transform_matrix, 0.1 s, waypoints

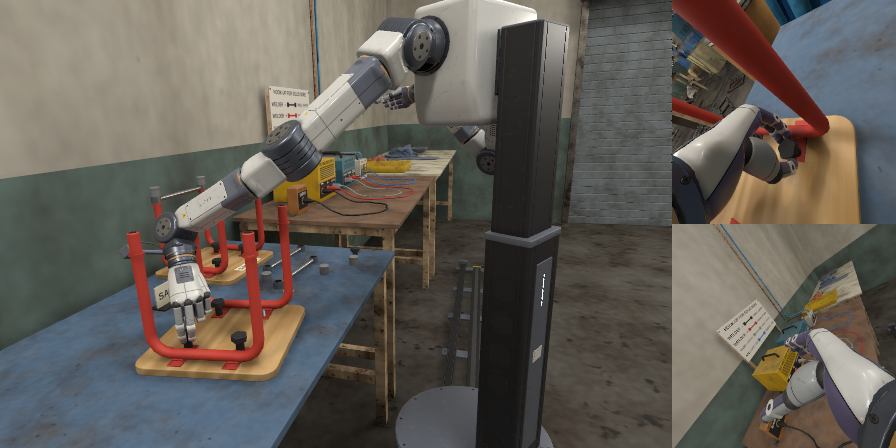R 570 -232 1260, 85 46 -25, 49 -86 11, 96, tips 15 -12 123, 21 106 124, 4 106 125, -13 107 122, -28 104 102. L 251 708 781, 1 -1 -100, 97 -26 1, 31, tips 15 -23 124, 24 -68 126, 6 -69 125, -10 -40 66, -21 -39 60. Base. Camera -559 958 1201, 74 -62 -25, -65 -76 -4
right matrix: 0.164 0.494 0.854 0.570 0.215 -0.863 0.458 -0.232 0.963 0.109 -0.247 1.260; gripper: 0.096; thumb: 0.015 -0.012 0.123; index: 0.021 0.106 0.124; middle: 0.004 0.106 0.125; ring: -0.013 0.107 0.122; little: -0.028 0.104 0.102
left matrix: 0.258 0.966 0.008 0.251 0.966 -0.258 -0.005 0.708 -0.003 0.009 -1.000 0.781; gripper: 0.031; thumb: 0.015 -0.023 0.124; index: 0.024 -0.068 0.126; middle: 0.006 -0.069 0.125; ring: -0.010 -0.040 0.066; little: -0.021 -0.039 0.060
base: 0.000 0.000 0.000

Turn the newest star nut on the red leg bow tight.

right matrix: 0.163 0.495 0.854 0.570 0.215 -0.862 0.459 -0.232 0.963 0.109 -0.247 1.260
left matrix: 0.201 0.980 0.003 0.250 0.980 -0.201 -0.003 0.707 -0.003 0.004 -1.000 0.781; gripper: 0.023; thumb: 0.015 -0.025 0.124; index: 0.024 -0.067 0.125; middle: 0.006 -0.063 0.125; little: -0.021 -0.039 0.059
